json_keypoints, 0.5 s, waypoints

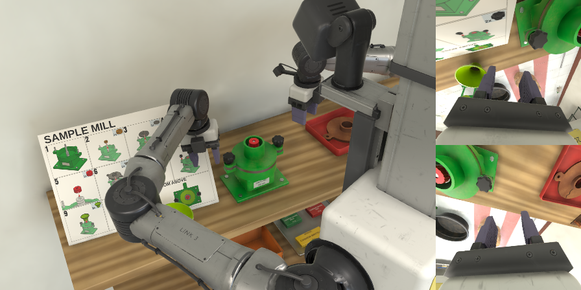R 457 -307 215, 0 0 -100, 13 -99 0, 46. L 554 -27 179, -11 -12 -99, -71 -69 16, 46. Base. Camera -194 603 1026, 57 -52 -64, -70 -72 -5
{"right": {"points": [456.8, -307.2, 334.6, 452.6, -274.2, 214.7, 461.4, -340.0, 214.6]}, "left": {"points": [567.3, -12.1, 297.3, 530.3, -49.4, 184.4, 577.1, -3.8, 173.5]}, "base": [0.0, 0.0, 0.000]}

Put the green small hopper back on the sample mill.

{"right": {"points": [384.8, -385.7, 364.3, 378.2, -352.9, 244.4, 390.4, -418.1, 244.3]}, "left": {"points": [578.7, 125.1, 287.4, 536.8, 60.9, 189.3, 570.6, 111.9, 163.9]}, "base": [0.1, 0.0, 0.000]}
